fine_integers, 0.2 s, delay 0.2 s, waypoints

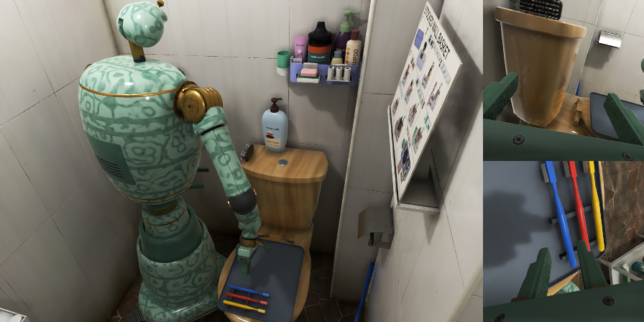R 17 -380 77, -48 -15 -86, -83 -25 50, 32. L 262 5 236, 46 -89 0, -89 -46 -2, 106. Base. Camera -608 -885 1228, 64 49 -60, 56 -83 -7
1733,-37990,7659,21576,-15959,-4227,3193,26182,489,23555,15427,-9596,15617,10595,0,0,0

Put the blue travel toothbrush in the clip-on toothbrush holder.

1150,-38098,6851,21560,-16057,-4154,3193,26220,504,23558,15565,-9443,15639,10595,33,9,-3
